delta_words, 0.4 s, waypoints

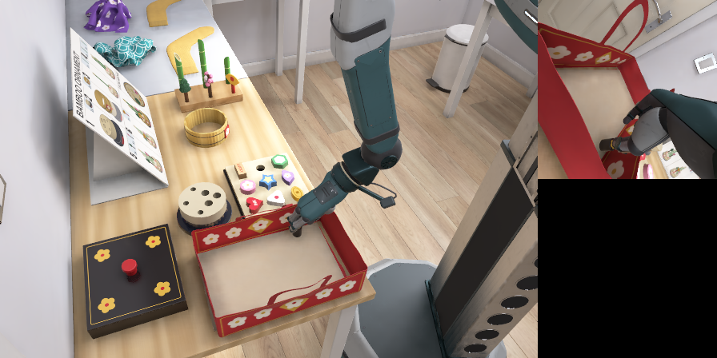R 75 709 565, -26 94 22, -82 -10 -56, 18, tips 15 24 125, 15 70 126, 6 44 74. Base. Camera 780, 0 71 70, 100 0 0

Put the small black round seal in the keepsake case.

R left 5 down 8 away 24 tipaway 3 tipright 4 close 1t500500500i500499500m500500500 B500500500
